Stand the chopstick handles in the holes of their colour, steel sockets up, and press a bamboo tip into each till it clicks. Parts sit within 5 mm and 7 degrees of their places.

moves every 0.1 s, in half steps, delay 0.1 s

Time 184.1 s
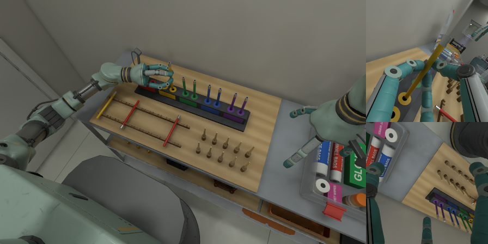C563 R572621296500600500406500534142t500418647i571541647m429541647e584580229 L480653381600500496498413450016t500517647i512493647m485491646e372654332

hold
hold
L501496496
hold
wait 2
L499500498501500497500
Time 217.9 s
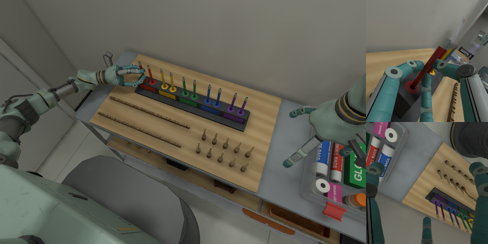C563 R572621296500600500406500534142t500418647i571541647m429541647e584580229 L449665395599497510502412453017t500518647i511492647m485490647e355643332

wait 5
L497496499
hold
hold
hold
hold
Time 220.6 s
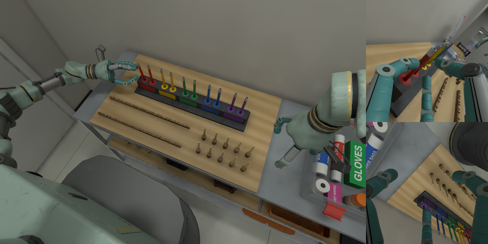C563 R564632296500600500401500517094t500440647i546526647m454526647e585584230 L441658392599510504511407465031t500524646i520488647m480488647e347633333

R457562499501478502500t500508500i490494495m510494495 L482460462421496558500
R457562499501478502500t500508500i490494491m510494491 L488462460421486558500
R458562496501478502500t500509500i489494487m511494487 L491464458423478558500
R458562496500478500500t500511495i490494490m510494490 L494462455427470556500
R461564497500480500500t500512491i491495494m509495494 L498462454432462554500
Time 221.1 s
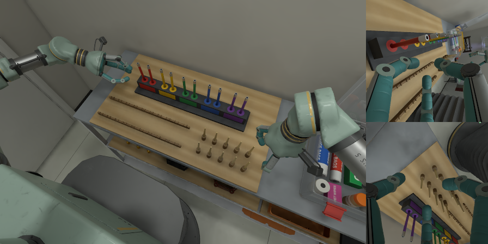C563 R555644296500600500400500502060t500453647i529517636m471517636e585591233 L438651384588546492547413515030t500523646i520488647m480488647e340612336

R463564497500482500500t500512488i492496498m508496498 L501462451439454554500
R470560498t500513491i495497500m505497500 L503464450443448553500
R473554497502490499500t500510494 L504464447444442552500e512444515
R480546497t500507497 L506464447449436553500
R484540497t500505499 L509462443453430551500
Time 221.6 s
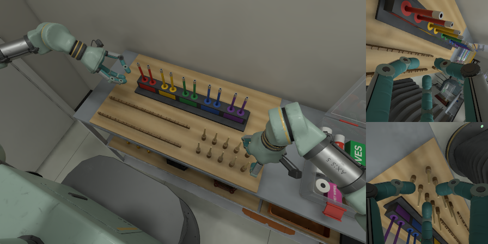C563 R549657296500600500400500492034t500472633i521512633m479512633e585598236 L438645374569572493559449563030t500523646i520488647m480488647e339600337

R489532498t500499502i499500500m501500500 L511462441454422551500
R493526498t500499500i491495495m509495495 L512464438459416551500
R495522498t500502500i499500500m501500500 L512466438461408550500
R497518497i501501501m499501501 L514466438465402551500
L515468435468398552500
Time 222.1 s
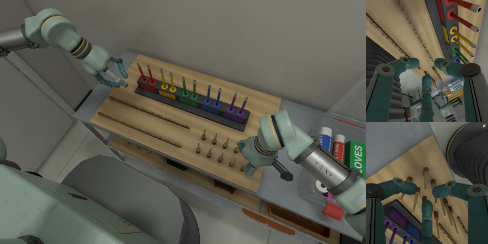C563 R547663296500600500400500491026t500475633i516510631m484510631e584602237 L439639363543590499526489596030t500523646i520488647m480488647e346590342

L516470433472394551500e602436546
L519474429478394551500
Ri501500500m499500500 L518478427484398549500
L517492434489420540500
L513506447493444528500
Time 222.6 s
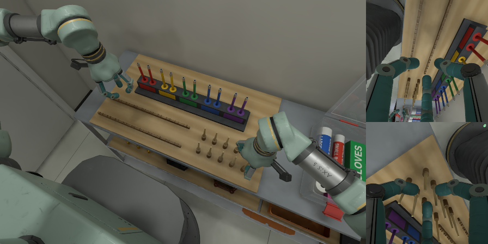C563 R547664296500600500400500491030t500477633i520512633m480512633e584602237 L442635350509600501459503591030t500523646i520488647m480488647e364579350

L507510466
L501508480498486507500
hold
L499500496500498500500
hold
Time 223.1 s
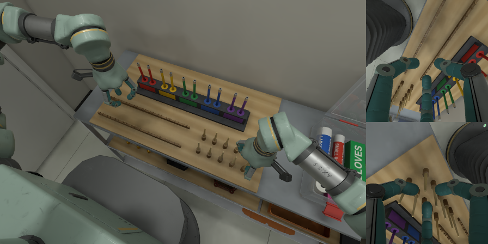C563 R547664296500600500400500491030t500477633i520511633m480511633e584602237 L443636344500600500442500582030t500523646i520488647m480488647e373576353

L499498498
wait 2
R500524500t500509500i492496500m508496500
R501550502t500512500i489494500m511494500
R501578502t500509500i492495500m508495500
R500588500t500502498i497498497m503498497
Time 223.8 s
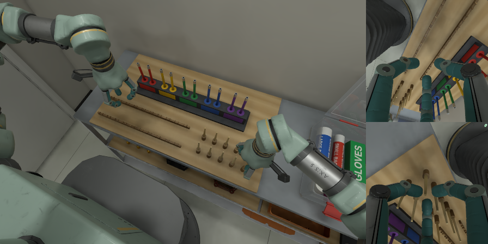C563 R547669296500600500400500491013t500486633i513508633m487508633e584604237 L443637344500600500442500582030t500523646i520488647m480488647e373577353

R499580498t500501499i497498499m503498499
R499562498501500502500t500500499i498499499m502499499
R499540498t500502499i495497498m505497498
Rt500502501i499499501m501499501
R499508498500500500500t500501500i499500500m501500500
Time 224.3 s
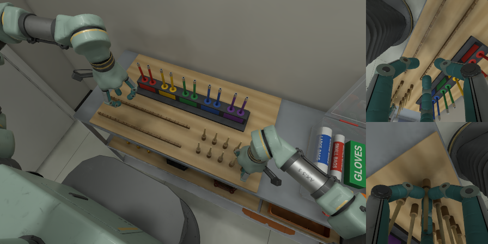C563 R547682297500600500400500491005t500487632i508505631m491505631e583612237 L443637344500600500442500582030t500523646i520488647m480488647e373577353

Rt500502498i498499498m503498498
Rt500504496i494497495m506496495
Rt500504497
Rt500504498i495497497
hold
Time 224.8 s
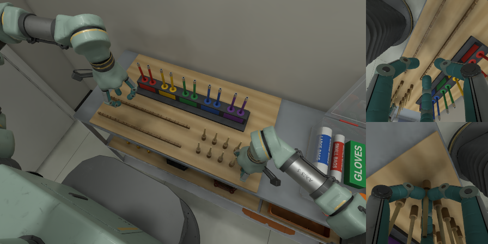C563 R547683297500600500400500491004t500488631i508505631m492505631e583613237 L443637345500600500442500582030t500523646i520488647m480488647e373577353

hold
hold
R499498498
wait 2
R501480497
R501460497
R499442498
R501440497
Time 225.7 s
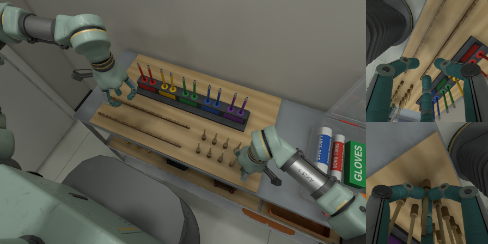C563 R547681297500600500400500491004t500488631i508505631m492505631e583612236 L443637345500600500442500582030t500523646i520488647m480488647e373577353

R515452499
R528474501
R535502502
R535526502
R524544502
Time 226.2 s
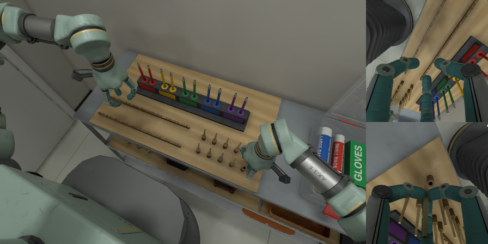C563 R551674297500600500400500491004t500488631i508505631m492505631e584608235 L443637344500600500442500582030t500523646i520488647m480488647e373577353

R513556500e496524501
R504562499e494528506
R499564496e494528506
R499556496
R498548494
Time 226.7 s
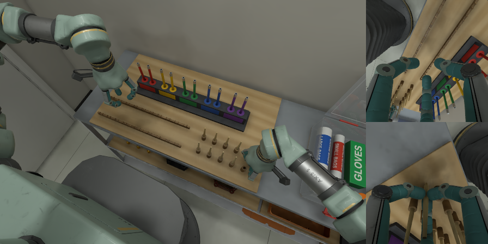C563 R554684297500600500400500491004t500488631i507505631m492505631e584612234 L443637344500600500442500582030t500523646i520488647m480488647e373577353

R499534496
R499516496
R499478498
R499440498
R498390505i497496498m505496497
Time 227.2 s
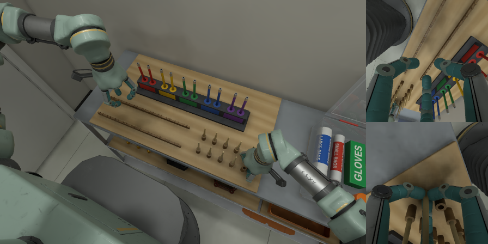C563 R554689297500600500400500491004t500488631i507505631m492505631e583614235 L443637344500600500442500582030t500523646i520488647m480488647e373577353

R488354513500502500500
R467344538500504500500
R443354565500508500500
R422374596500512500500
R409394614498516501500
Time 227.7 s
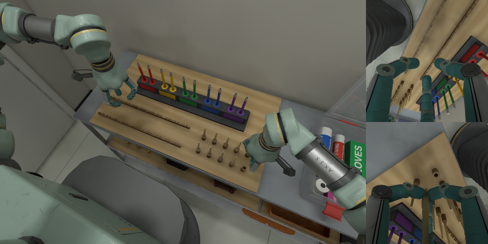C563 R550664302500600501400500493004t500488632i508505631m493505631e584602240 L443636344500600500442500582030t500523646i520488647m480488647e373577353

R401412627498518501500
R397424633500520500500
R397434637500520500500
R398442641502520499500
R401450642502522499500
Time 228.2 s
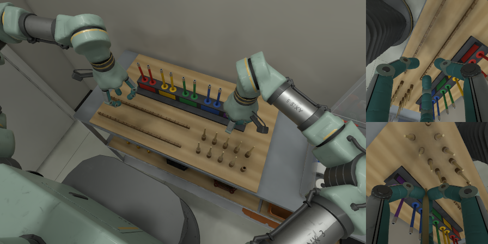C563 R532647327499600499400499505004t500488632i508505631m493505631e571594268 L443637345500600500442500582030t500523646i520488647m480488647e373577353

R402456646502524499500
R406462647502526499500t500505497i496496497m503495497
R412472645502530499500
R422490630502530499500
R433510609502528499500
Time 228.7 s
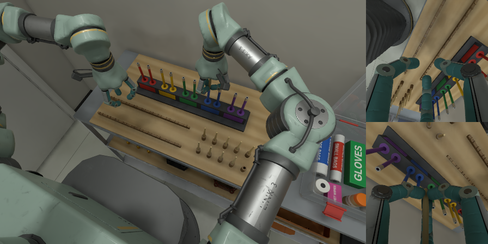C563 R513639356500600499402500521004t500488632i507505631m492504631e545587294 L443637345500600500442500582030t500523646i520488647m480488647e373576353

R454530572502520499500
R476540539
R492532513
hold
R501506497
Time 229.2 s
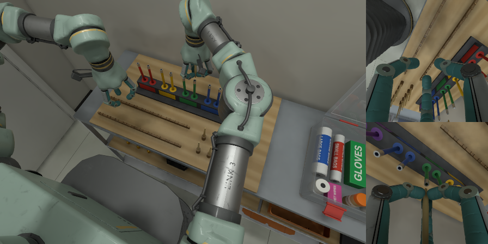C563 R504644371500600499406500533004t500488632i507505631m492504631e525589304 L443637345500600500442500582030t500523646i520488647m480488647e373576353

hold
hold
hold
hold
hold
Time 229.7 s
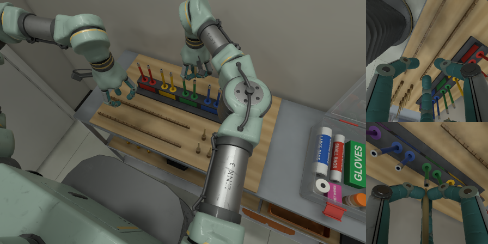C563 R504645372500600500406500533004t500488632i507505631m492504631e525590304 L443637345500600500442500582030t500523646i520488647m480488647e373576353

hold
R504496492
hold
Ri497495497m504496497
hold
R501498496
